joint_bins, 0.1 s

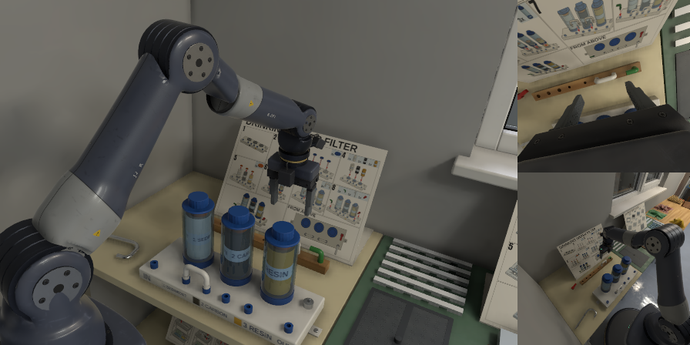R joints 15 47 67 2 61 -16, 604 -143 155, 9 0 -100, 0 -100 0, 79. Torso joints 465. Base. Camera -217 -490 686, 79 42 -45, 50 -87 6

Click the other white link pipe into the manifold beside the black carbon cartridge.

128 134 130 128 120 128 183 128 128 128 128
